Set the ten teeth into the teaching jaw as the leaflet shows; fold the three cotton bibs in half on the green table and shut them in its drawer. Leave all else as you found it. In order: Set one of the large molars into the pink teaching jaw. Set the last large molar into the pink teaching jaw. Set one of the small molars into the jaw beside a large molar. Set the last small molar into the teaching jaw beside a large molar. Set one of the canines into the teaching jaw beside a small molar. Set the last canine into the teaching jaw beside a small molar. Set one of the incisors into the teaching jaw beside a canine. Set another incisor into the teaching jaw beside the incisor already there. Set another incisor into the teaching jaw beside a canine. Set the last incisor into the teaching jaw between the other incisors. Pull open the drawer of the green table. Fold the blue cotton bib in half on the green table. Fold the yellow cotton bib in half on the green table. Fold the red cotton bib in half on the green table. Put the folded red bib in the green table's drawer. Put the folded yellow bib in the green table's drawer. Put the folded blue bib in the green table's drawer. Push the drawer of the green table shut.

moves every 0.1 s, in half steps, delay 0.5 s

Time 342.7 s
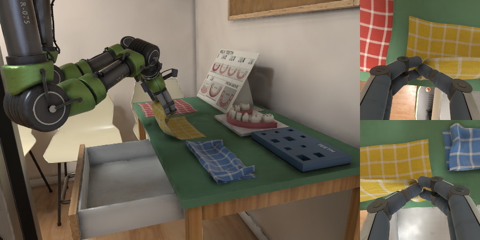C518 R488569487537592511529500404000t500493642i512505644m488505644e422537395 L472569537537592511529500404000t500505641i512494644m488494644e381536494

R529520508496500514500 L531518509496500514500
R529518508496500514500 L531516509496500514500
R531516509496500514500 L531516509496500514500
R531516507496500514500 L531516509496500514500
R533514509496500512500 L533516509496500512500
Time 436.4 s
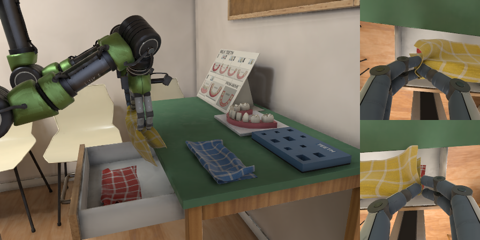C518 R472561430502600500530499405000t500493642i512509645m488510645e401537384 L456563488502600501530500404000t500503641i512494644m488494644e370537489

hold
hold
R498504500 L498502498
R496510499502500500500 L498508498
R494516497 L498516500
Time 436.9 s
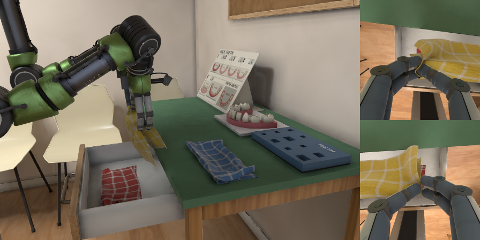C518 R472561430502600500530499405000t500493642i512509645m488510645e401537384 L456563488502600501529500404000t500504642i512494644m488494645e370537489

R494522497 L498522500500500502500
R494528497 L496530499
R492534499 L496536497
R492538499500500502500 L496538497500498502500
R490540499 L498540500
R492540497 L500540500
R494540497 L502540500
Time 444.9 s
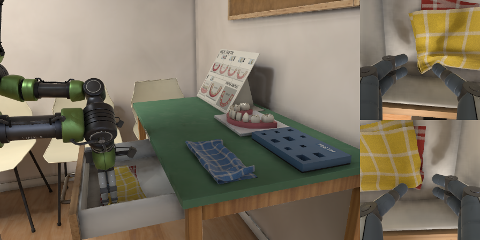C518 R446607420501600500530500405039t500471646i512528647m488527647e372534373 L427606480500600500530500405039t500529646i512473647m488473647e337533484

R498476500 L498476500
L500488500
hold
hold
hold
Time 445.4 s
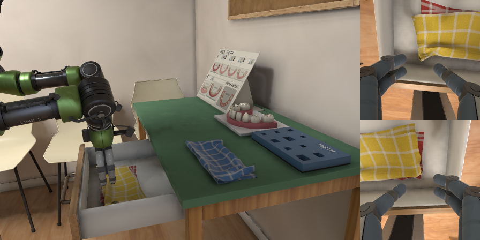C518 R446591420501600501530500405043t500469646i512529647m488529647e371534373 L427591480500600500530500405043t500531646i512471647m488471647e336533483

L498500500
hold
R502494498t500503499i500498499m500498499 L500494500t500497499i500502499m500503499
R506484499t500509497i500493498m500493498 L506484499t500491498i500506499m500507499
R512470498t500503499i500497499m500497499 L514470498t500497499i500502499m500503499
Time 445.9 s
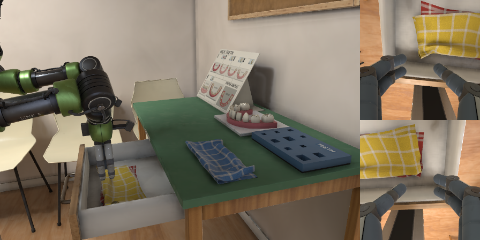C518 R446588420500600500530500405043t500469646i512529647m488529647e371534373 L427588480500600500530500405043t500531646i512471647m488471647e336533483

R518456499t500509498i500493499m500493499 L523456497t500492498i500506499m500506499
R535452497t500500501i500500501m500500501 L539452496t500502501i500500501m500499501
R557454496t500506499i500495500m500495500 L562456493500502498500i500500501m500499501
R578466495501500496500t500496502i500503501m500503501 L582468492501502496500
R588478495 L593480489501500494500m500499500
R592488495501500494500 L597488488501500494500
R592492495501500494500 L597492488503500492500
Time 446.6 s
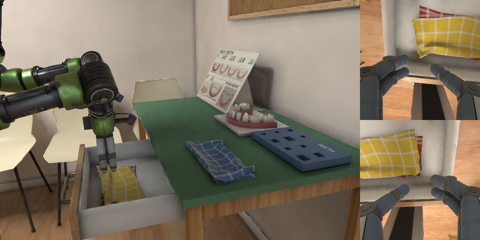C518 R449583420501600501530500405030t500477644i512524645m488524645e372534374 L429582480500600500530500405031t500524644i512475646m488476646e338534484

R592492495503500492500t500499500 L597492488503500492500
R592492493503500492500 L595492488501500492500
R592492493501500492500 L595492486501500492500
R592492493501500492500 L595494488501500492500
R592494495501500492500 L595494488503500492500
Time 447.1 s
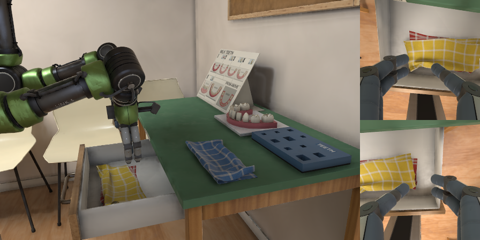C518 R466577419503600501530500405034t500474646i512526646m488526646e386537379 L448577478503600501530500404035t500527646i512474647m488474647e354537487

R592494495501500492500 L595494488501500492500
R591496497501500492500 L595496488501500492500
R591498497 L594498490501500494500
R591502499503500494500 L596502490
R591506503 L596506492501500496500
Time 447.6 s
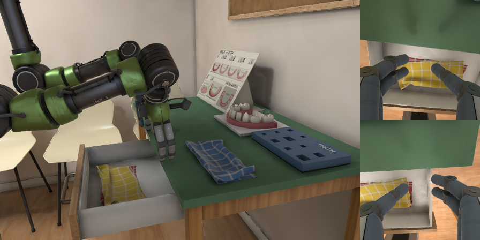C518 R487575418508600503530500405035t500473646i512526646m488526646e403537383 L470576475508600503530500404035t500527646i512474647m488474647e374537488

R590510505 L596510492
R592512507 L594512493
R590512507 L594514493
R590512509 L594514493
R584512508 L588512495
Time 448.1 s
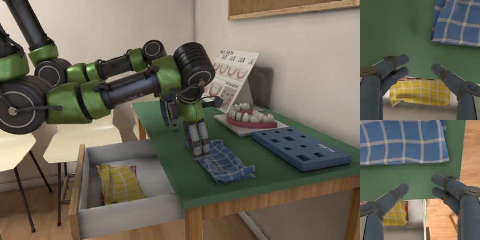C518 R508576417512599504530500405035t500473646i512526646m488526646e421534386 L492576473512599504530500405035t500527646i512474647m488474647e392533488

R574512509 L578510495
R558508506 L561508495
R544506504 L547506497
R528502504 L529502498
L512500500
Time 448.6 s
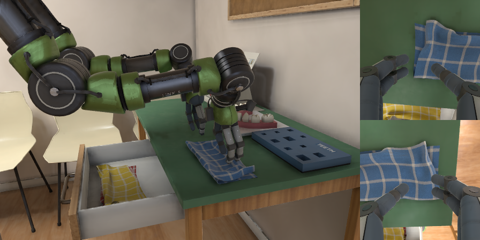C518 R527579419512599505530501405035t500473646i512526646m488526646e440526388 L511579471512599504530500405035t500527646i512474647m488474647e412524487

R502498502
hold
hold
hold
R498498500
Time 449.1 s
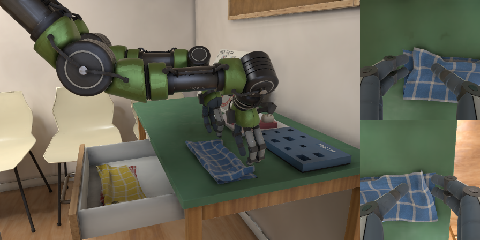C518 R540581420512599505530501405035t500473646i512526646m488526646e453517389 L525581470512599504530500405035t500527646i512474647m488474647e427513487

hold
L496498501
L495498503
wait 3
R498500502 L498500500
R498504500 L498502500
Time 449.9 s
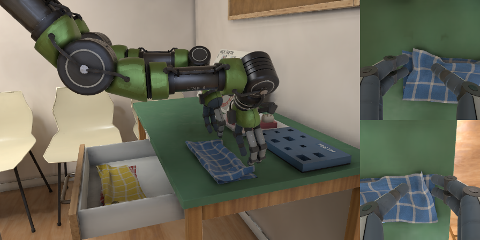C518 R541581420513599505530501405035t500473646i512526646m488526646e453517389 L526581470513599504530500405035t500527646i512474647m488474647e427513486

R498508500 L500506500
R498510500 L500510500
R498514502 L500514502
R498518502 L500518502
R498520502498502500500 L500520502
R498520500 L500520500500500498500
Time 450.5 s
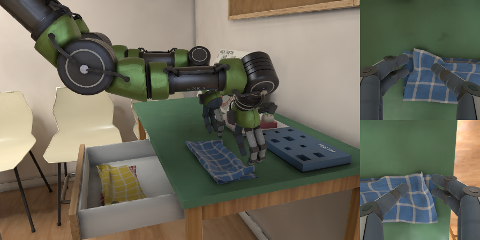C518 R541582420513599505530501405035t500473646i512526646m488526646e453517390 L526582470513599504530500405035t500527646i512474647m488474647e427513487

R498518500 L500518500
R498514500 L498514500
R498510500500500498500 L498510502
R498508500 L498506502
L498504502
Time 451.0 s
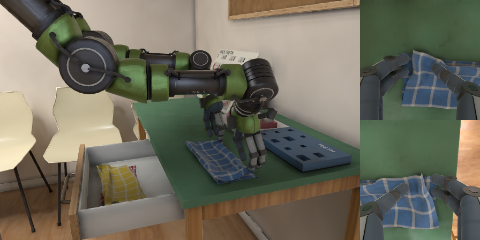C518 R541585420513599504530500405035t500473646i512526646m488526646e454516390 L526585470513599504530500405035t500527646i512474647m488474647e429511487

hold
hold
hold
hold
hold
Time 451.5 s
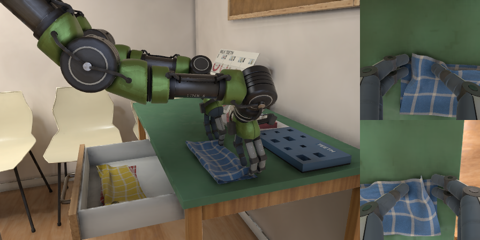C518 R541589420513599504529500404035t500473646i512526646m488526646e455515390 L527589470513599504530500404035t500527646i512474647m488474647e430510487

R496496501
R495496503
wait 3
Rt500502500i500497500m500497500 Lt500499500m500501500
Rt500505499 Lt500494499i500504499m500505499
Rt500502500 Lt500489497i500508498m500508498
Rt500505498i500497499m500497499 Lt500486496i500511497m500511497
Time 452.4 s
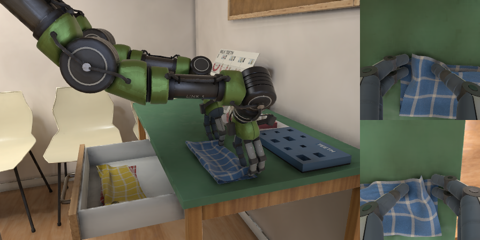C518 R541589420513599504529500404035t500473646i512526646m488526646e454516390 L527589470513599504530500405035t500527646i512474647m488474647e430510487

Rt500502500i500497500m500497500 Lt500491497m500508498
Rt500504499m500497499 Lt500504502i500499501m500498501
Rt500500501m500499501 Lm500495502
Rt500504499i500497499m500497499 Li500495502
Rt500501501i500497500m500498501 Lt500501501i500500501m500500501
Rt500503499i500497499m500497499 Lt500497499i500502500m500502500
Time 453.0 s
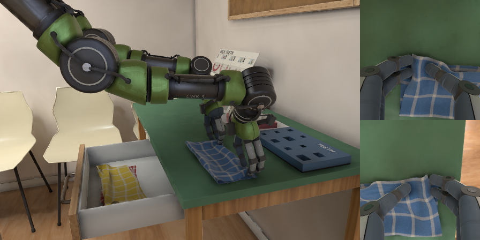C518 R541589420513599504529500404029t500477645i512523646m488523646e454516390 L527589470513599504530500405019t500517643i512481645m488481645e430510487

Rt500509497i500493498m500493498 Lt500498500i500502500m500502500
Rt500502500i500499500m500498500 Lt500495499i500503499m500504499
Rt500505498i500496499m500496499 Lt500499501i500502501m500503501
Rt500497502i500502501m500502501 Lt500497499i500502499m500503499
Rt500504499i500497499m500496499 Lt500491497i500508498m500507498
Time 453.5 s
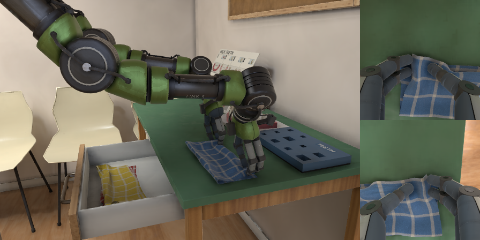C518 R541589420513599504529500404021t500481645i512519646m488519646e454516390 L527589470513599504530500405023t500520645i512480646m488480646e430510487

Rt500497502i500501501m500501501 Lt500486494i500511496m500511496
Rt500502500i500499500m500498500 Lt500490496i500509497m500508497
Rt500497502i500501502m500501502 Lt500507503i500496502m500496502
Rt500503499i500499500m500498500 Lt500510505m500494503
Rt500500501i500499501m500499501 Lt500504503i500497502m500498502
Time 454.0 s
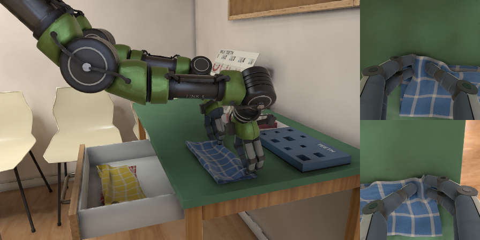C518 R541589420513599504529500404012t500486643i512515645m488515645e454516390 L527589470513599504530500405016t500517645i512483646m488484647e430510487

Rt500504499i500497499m500497499 Lt500494498i500504499m500505499
Rt500509496i500492497m500492497 Lt500489495i500508497m500508497
Rt500500501i500499500m500499500 Lt500500501i500501501m500501501
Rt500502499i500498499m500497499 Lt500501501i500499500m500500501
Rt500508497i500494498m500493498 Lt500496499i500504499m500505499
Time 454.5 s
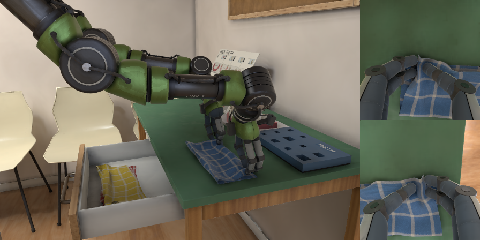C518 R541589420513599504529500404012t500486645i512515646m488514646e454516390 L527589470513599504530500405010t500514645i512487646m488487646e430510487

Rt500517491i500486495m500486494 Lt500487494i500510496m500511495
Lt500486494i500511496m500511495
R498498500t500513493i500489496m500489495 Lt500486492i500511495m500512494
Rt500514493m500489495 Lt500485492i500511495m500513494
hold
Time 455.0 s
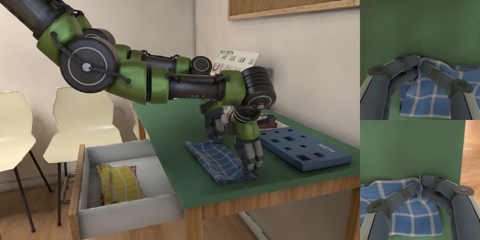C518 R541589420513599504529500404004t500489644i512511645m488510645e454516390 L527589470513599504530500405002t500509644i512490645m488491646e430510487

Li500511495
Ri500489495m500488495
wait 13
R496492499 L496492501
R496488497 L496488501
R496482497 L493484503
R496482497 L493482503
R498480498 L493482503
R496482497 L493482503
R499482496 L493482503
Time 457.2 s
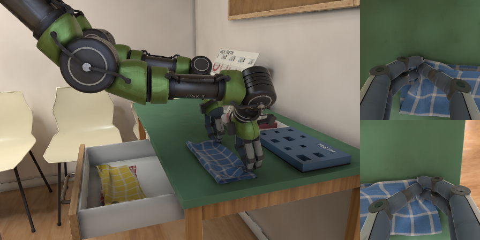C518 R541589420513599504529500404000t500494642i512506644m488506644e454516390 L527589470514599504530500404000t500505642i512494644m488494645e430510487

R497482495 L495482503
hold
hold
L495498503
hold
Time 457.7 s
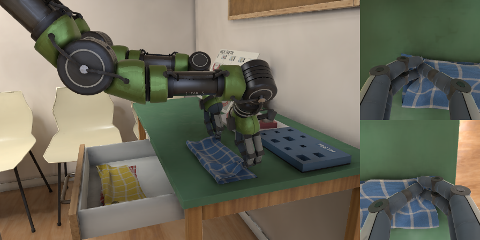C518 R541585420513599504529500404000t500494642i512506644m488506644e453517389 L526585471514599504530500405000t500506642i512494644m488494645e428512487

hold
hold
L496498501
hold
hold
hold
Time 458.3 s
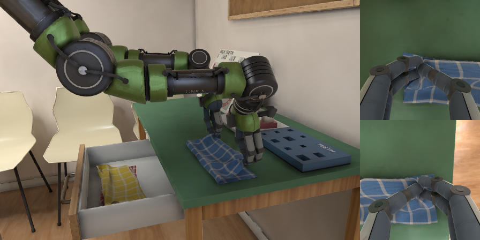C518 R541583419514599504529500404000t500494642i512506644m488506644e453517389 L526584471514599504530500404000t500506642i512494644m488494645e427513487

Rt500511495i500493497m500492496 Lt500490495i500508497m500509496
Rt500501500i500501500m500501500 Lt500500499i500499500m500500499
Rt500491503i500508502m500508502 Lt500509502i500492502m500492501
Rt500489503i500509502m500510502 Lt500511503i500490503m500490502
R498498502t500489503i500509502m500509502 Lt500512503i500491502m500490502
Rt500495501i500504501m500505501 Lt500505502i500496501m500495501
Lm500499500
hold
R498498498 L497498504
R499498492t500499500i500501500 L495498509i500499500m500499500
R502498486 L494498515t500501500
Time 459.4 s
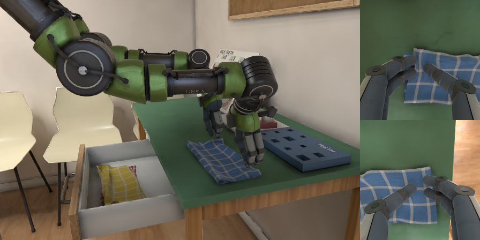C518 R541583419514599504529500404012t500485645i512514646m488514646e453517389 L526584471514599504530500405013t500516645i512486646m488486646e427513487

R503496482t500498500i500502500m500502500 L491498519t500502500i500498500m500498500
R505496480 L491496521
R505494479t500498500i500502500m500503500 L491496521t500502500i500498500m500498500
R505492480t500497500i500503500m500504500 L491492521t500503500i500496500m500497500
R503490482m500503500 L491490519t500502500i500498500
R502486488t500490500i500510500m500510500 L494486513t500510500i500490500m500490500
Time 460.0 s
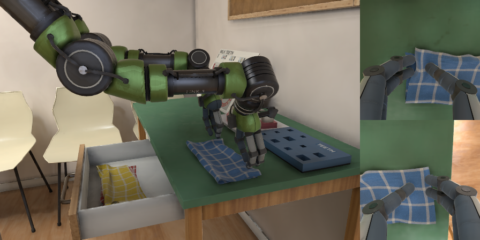C518 R541584418513599504529500404016t500483645i512516646m488516647e453517389 L525584472513599504530500404016t500517646i512484647m488484646e427513487

R499482494t500490500i500511500m500510500 L495484507t500511500i500490500m500489500
R498478500i500509500 L498478502t500509500i500491500m500491500
R498474502 L498474502
R498474502 L498474500
R498476500t500499500 L498478500
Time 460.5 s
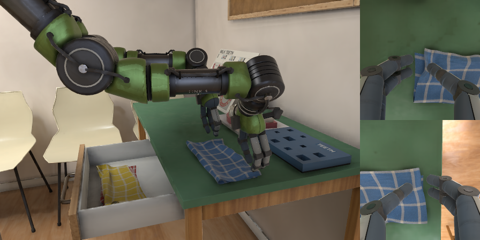C518 R543583414513599504529500404022t500480646i512519646m488519647e454516387 L524583476514599504530500404022t500520646i512481647m488481646e425515489

L496486499
R498492500
L498496502
hold
hold
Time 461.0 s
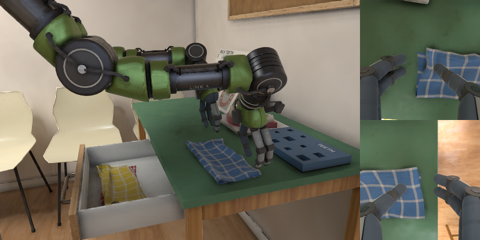C518 R543578413514599504529500404043t500469646i512530647m488530647e454516387 L524578478514599504530500405043t500531646i512471647m488470647e424515490

R492498501500500502500 L492498497
R484498500 L487500494500500502500
R476500499501500504500 L479500489497500504500
R468500497501498506500 L473500488495500503500
R460502496501498508500 L466500483495500505500
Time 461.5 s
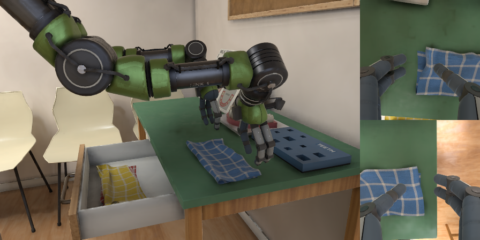C518 R543577413513599504529500404044t500469646i512530647m488530647e454516387 L524577478514599504530500404044t500531646i512470647m488470647e424516490

R454502497501500508500 L458504480495500507500
R450502497501500508500 L457502478493500507500
R450504495503500510500 L455504477493500507500
R450506495503500510500 L457506478493500507500
R452512495501500510500 L459512478493500507500
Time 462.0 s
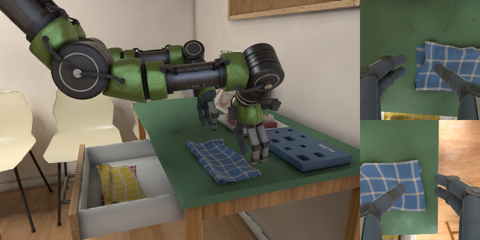C518 R539577412511599504530501405044t500469646i512530647m488530647e452518386 L521577476512599503530499405044t500531646i512470647m488470647e422517489

R458522496501500510500 L464522481493500507500
R466532497501498508500 L470532485495500507500
R476534499499498506500 L479534491497500506500
R482532499499500504500 L487532494
R490526501 L492526497
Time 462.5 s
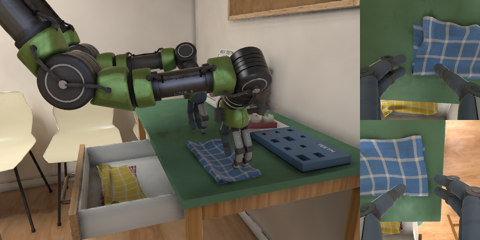C518 R530578411504600506530504405044t500469646i512530647m488530647e446522385 L512578471507600498530496405044t500531646i512470647m488470647e416522488

R494518501 L494520499
R498510500
hold
hold
hold
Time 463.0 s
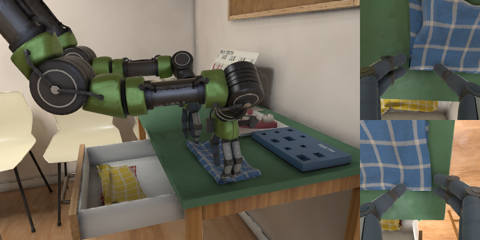C518 R522585411498600506530506405044t500469646i512530647m488530647e442524385 L506585468502600495530495405044t500531646i512470647m488470647e413523488

R498502502 L498502500
R498506502 L498508500
R498510502 L498510500
R498510500 L500512502
R498510500 L500510502
R498510500 L498510502
